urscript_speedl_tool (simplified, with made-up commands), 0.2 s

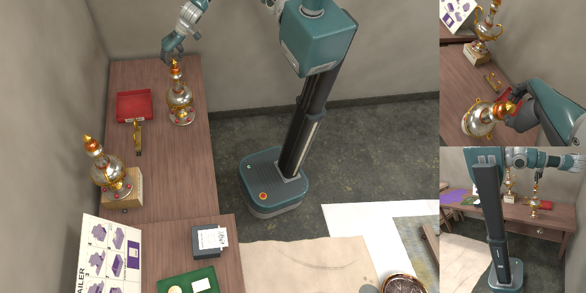R -200 1038 1068, 0 100 1, -90 1 -43, 31, tips 15 23 124, 24 70 125, 6 70 125, -10 41 62, -21 39 57. Base. Camera 2165, 0 86 52, 100 0 0

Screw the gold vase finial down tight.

speedl(in_tool([0.000, 0.006, -0.003, 0.01, 0.02, -1.45]), a=5)
rq_move(172)
set_thumb([0.000, 0.000, 0.000])
set_index([0.000, 0.000, 0.000])
set_middle([0.000, 0.000, 0.000])
set_ring([0.000, -0.002, 0.008])
set_little([0.002, -0.004, 0.005])
set_base([0.000, 0.000, 0.00])
